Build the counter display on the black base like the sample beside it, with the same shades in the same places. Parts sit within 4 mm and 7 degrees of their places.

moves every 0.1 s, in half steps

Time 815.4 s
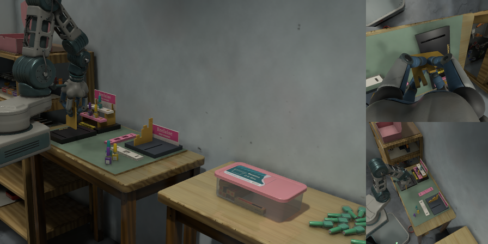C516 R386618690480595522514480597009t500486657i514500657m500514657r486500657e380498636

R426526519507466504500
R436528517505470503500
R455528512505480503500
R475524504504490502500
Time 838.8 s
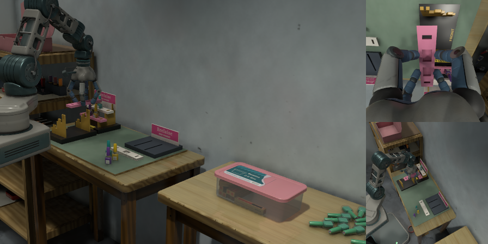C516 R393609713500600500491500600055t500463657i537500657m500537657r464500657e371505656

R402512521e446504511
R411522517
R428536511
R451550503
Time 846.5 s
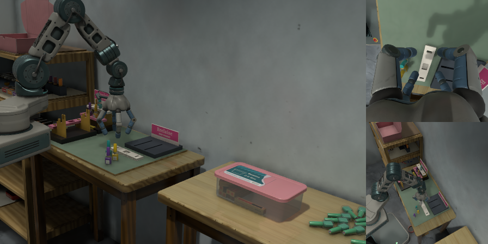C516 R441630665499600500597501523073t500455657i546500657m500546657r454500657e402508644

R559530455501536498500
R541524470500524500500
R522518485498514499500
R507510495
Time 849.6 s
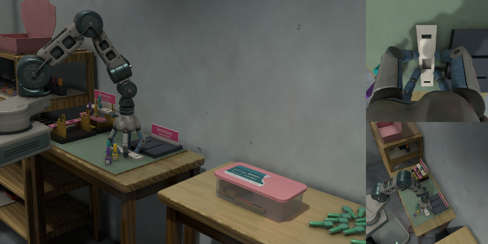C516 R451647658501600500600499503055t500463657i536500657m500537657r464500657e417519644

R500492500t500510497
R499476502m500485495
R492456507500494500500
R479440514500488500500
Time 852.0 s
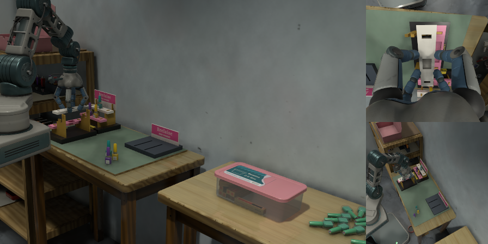C516 R382617708500600500491500600055t500463657i536500657m500537657r464500657e364504656

R506522494
R504510497
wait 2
R500500500
hold
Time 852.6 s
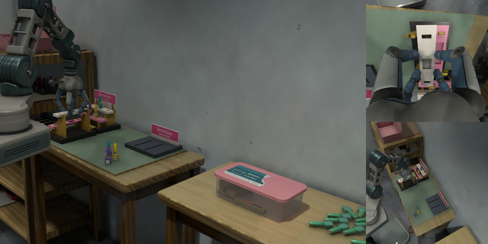C516 R382619707499600500491500600055t500463657i536500657m500537657r464500657e365505657

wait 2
R501502498
R502504496500502500500
R504506497
R503508499500502500500
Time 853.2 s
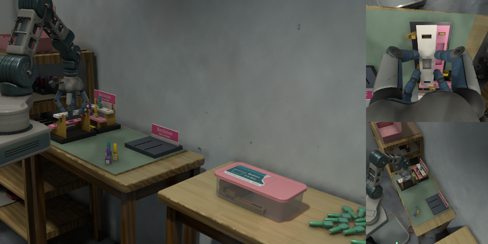C516 R383620707499600500492500600055t500463657i536500657m500537657r464500657e365505657

R500510500
R500510500
R500508500
R500508500
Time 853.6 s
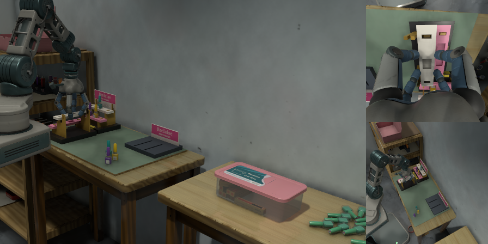C516 R383622707499600500493500600055t500463657i536500657m500537657r464500657e366506659

R500510500
R500510500
R500510500
R500510500
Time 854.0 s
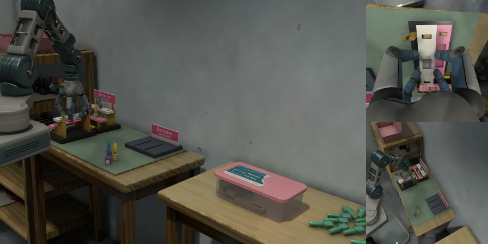C516 R383625707499600500493500600055t500463657i536500657m500537657r464500657e366507660

R500508500
R500506500
R500504500
hold
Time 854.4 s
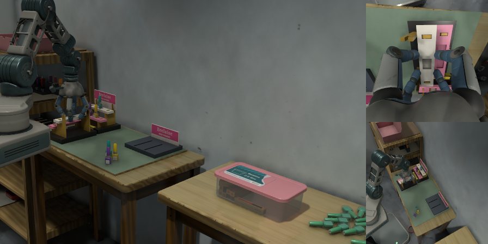C516 R383626707500600500493500600055t500463657i536500657m500537657r464500657e367508661

hold
R500500500
hold
Ri484501495m499485495r516501495
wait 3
Rt500505499i492501498m499492498r508501498
Rt500500499i500500499m500499500r499500500
Rt500498500i502500500m500502500r498500500
Rt500496500i504500500m500504500r496500500
hold
Rm500503500
Ri502500500r498500500
Rt500499500i502500500r498500500
hold
Rm500501500
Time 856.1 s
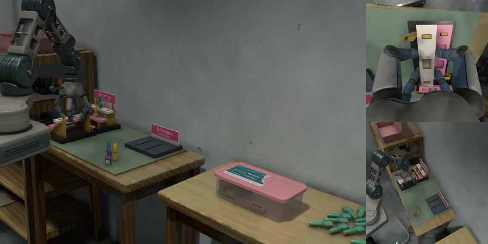C516 R383626707499600500493500600065t500458657i542500657m500542657r458500658e367508661

R500494500i501500500
R500482500
R500470500t500499500
R500460500
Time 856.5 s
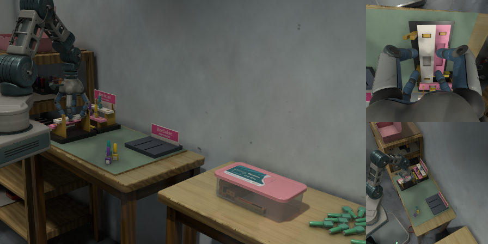C516 R383621707499600500493500600067t500457657i543500657m500543657r457500658e366506659

R501460498
R501470498
R500482500
hold
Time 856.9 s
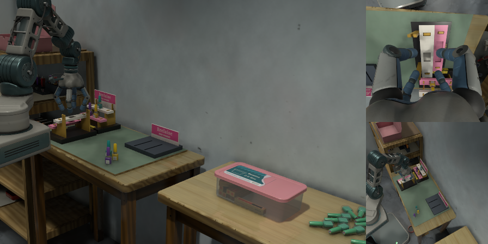C516 R383616707500600500493500600067t500457657i543500657m500543657r457500658e365504655

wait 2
Rt500498501i505500501m500503501r495500501
Rt500485504i521500503m500515504r481500503
Rt500468504i551500499m500533504r451500500
Rt500458500i567500487m500539501r436500489
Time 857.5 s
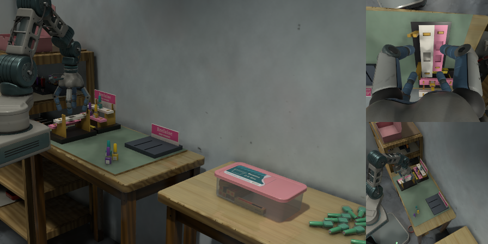C516 R383616707499600500493500600096t500442661i563500661m500556661r439500661e365504655

Rt500468497i560500479m500536497r443500482
Rt500480496m500523496r467500484
Ri517500487r483500488
Rm500505498r489500491
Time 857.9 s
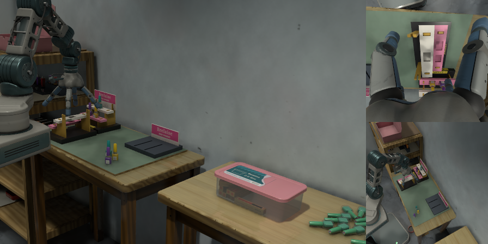C516 R383616707499600500493500600161t500408658i621500641m500591658r384500645e365504655

hold
R500492500t500512500m500489500r495500496
R501478498t500512500i501500499m500488500
R509468487500496500500t500511499m500489499
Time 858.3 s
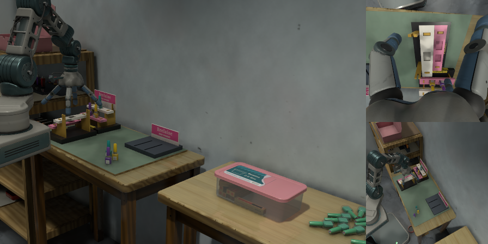C516 R383615707499600500493500600155t500413658i623500639m500588658r377500638e364503654

R525470463500488500500t500510499m500490499
R541480442500482500500t500511500m500489500
R551494428500478500500t500512500m500488500
R556504419500474500500t500512500m500488500
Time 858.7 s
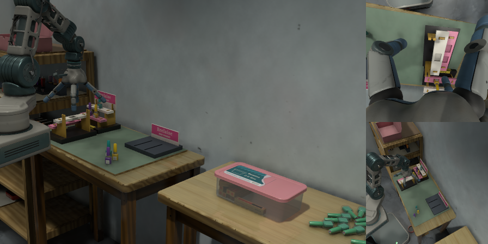C516 R390610696500600500481500598124t500429658i624500638m500572658r376500638e366500645

R559512414500472500500t500512500m500489500
R561514413500472500500t500512500m500488500
R561514413498472499500t500512500m500488500
R560514412498472499500t500512500m500488500
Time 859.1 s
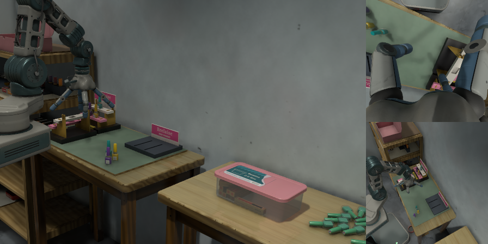C516 R403612678499600501461499592096t500444657i624500638m500559658r376500638e372498636

R560516412498472499500t500512500m500488500e517498477
R561516413500472500500t500512500m500488500e513500489
R557516413498472499500t500512500m500488500e517502493
R560514412498472499500t500512500m500488500e524502493
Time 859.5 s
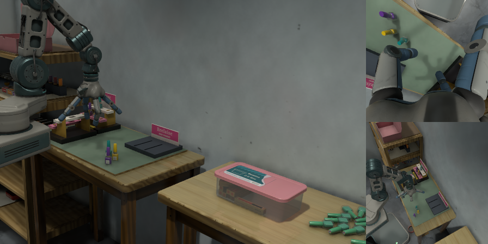C516 R416616660499600501443499582067t500459658i624500638m500545658r376500638e376497632

R562514411498472499500t500512500m500487500e531504494
R561514413498472499500t500512500m500487500e536508492
R558516415498472499500t500511500m500487500e540510490
R555518421498474499500t500505500m500488500e541512488
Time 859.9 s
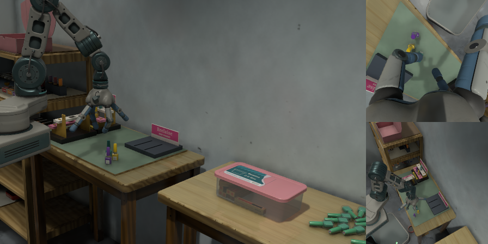C516 R427618644499600500429499571041t500472658i624500638m500532658r376500638e384499630

R545518431498478499500t500504500m500494500
R532518449499484497500t500502499m500498499
R522516469499490497500t500506498i499500501m500493497r502500502
R510512485t500501500i500500499m500498500r499500500
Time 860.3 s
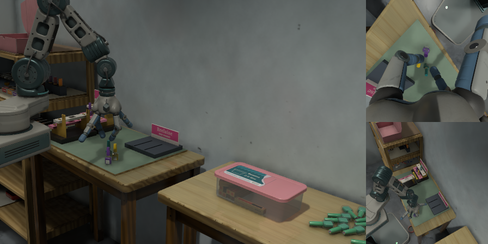C516 R436622631500600500420500560027t500478657i624500638m500524657r376500638e392501627

R506506494500498500500
Ri501500499r499500499
hold
hold
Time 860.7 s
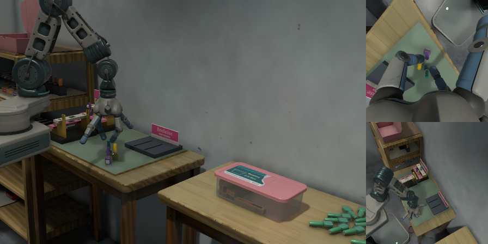C516 R437623629500600500419499558024t500479657i624500637m500522658r376500638e393501627

hold
hold
R500514500498500499500
R499528502
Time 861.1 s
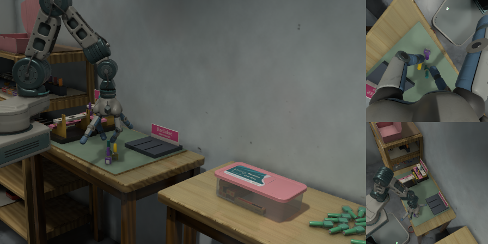C516 R437624629500600500419500558025t500479657i625500638m500522658r376500638e394501627

R499542502
R497546501
R498536499
R500522500
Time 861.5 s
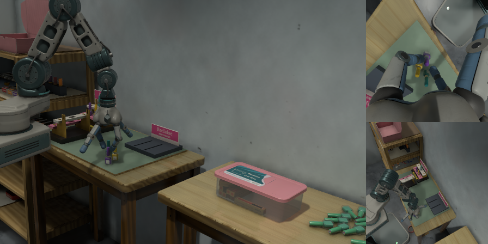C516 R437633630500600499419500558025t500479657i624500638m500522658r376500638e402505628

R500510500
R500506500
R500502500
hold
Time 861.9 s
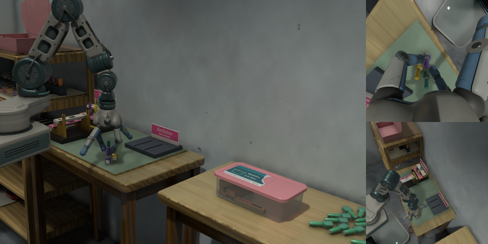C516 R437635630500600500419500558025t500479657i624500638m500522658r376500638e403506628

hold
Rt500505500m500495500
hold
Rt500505500m500494500
Rt500505500m500494500
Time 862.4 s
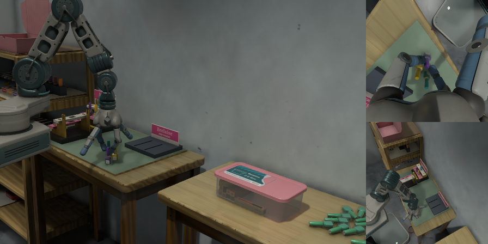C516 R437635630500600500419500558015t500483657i624500638m500517658r376500638e403505628

Rt500505500m500494500
Rt500505500m500494500
Rt500502498i499500501m500495497r501500501
Rt500506496i495500504m500489493r505500504
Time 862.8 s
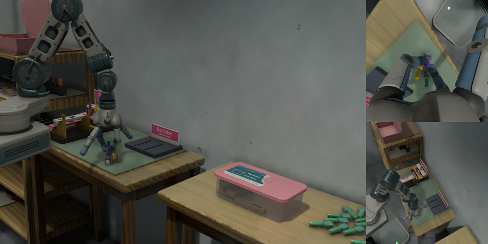C516 R437634630500600500419500558009t500486658i624500638m500514659r376500638e403505628

Rt500510493i493500506m500483489r507500506
Rt500511494i493500506r507500506
R500492500i493500505r507500505
R500478500i493500505r507500505
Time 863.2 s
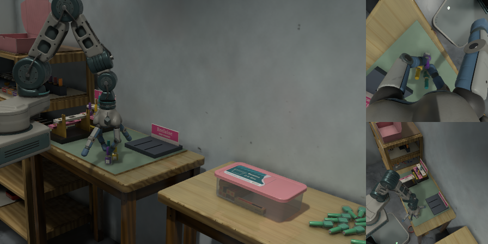C516 R437634630500600500419500558008t500487657i617500644m500513657r383500644e403505628

R497458505500504500500i493500505r507500505
R492440511500508500500i493500505r507500505
R485432524500516500500i493500505r507500505
R477432538500526500500i493500504r507500504
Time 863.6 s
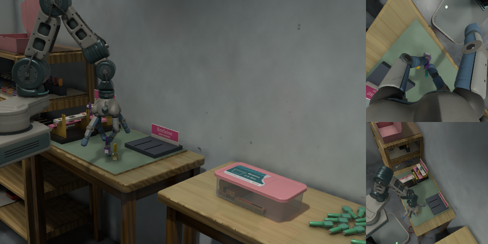C516 R435625631500600500421501562008t500487657i610500649m500513657r391500649e391500628

R467440552500538500500i493500504r507500504
R456450567502546501500i494500503
R451460578502554501500i494500503r506500503
R447470585501558503500
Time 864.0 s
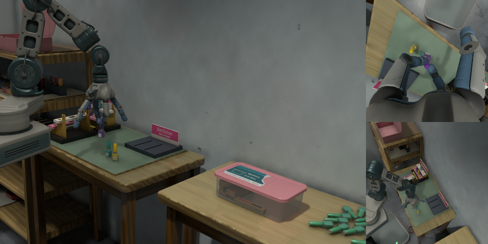C516 R426612645501600500447500585008t500487657i601500654m500513657r398500654e375498630

R443476587499562502500i496500502
R442478589500564500500
R441478591502564501500
R441478591502564501500
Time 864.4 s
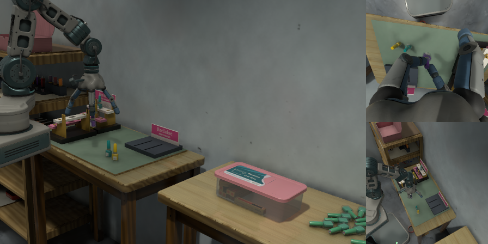C516 R414607664500600499489501599008t500487657i598500656m500513657r401500655e366498633

R444478590502564501500
R442476589502564501500
R442476589502564501500
R442478589502564501500
